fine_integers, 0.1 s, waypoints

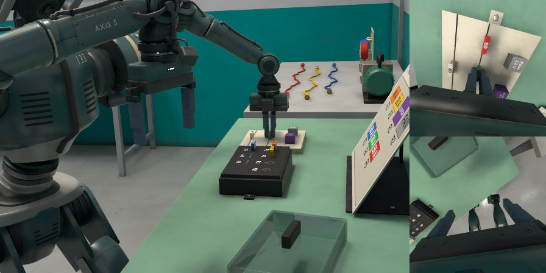R 417 3 243, 0 0 -100, 0 -100 0, 110. L 167 686 35, 0 0 -100, 90 43 0, 8. Base. Camera 1082 -652 486, -64 72 -27, 76 65 -6
41665,257,24336,31416,0,-2,11000,16664,68567,3477,-16676,-26568,-9,758,0,0,0

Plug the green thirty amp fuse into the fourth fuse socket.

41666,256,24335,31416,1,-4,11000,16673,68478,6513,-16738,-26577,98,0,27,-53,-6
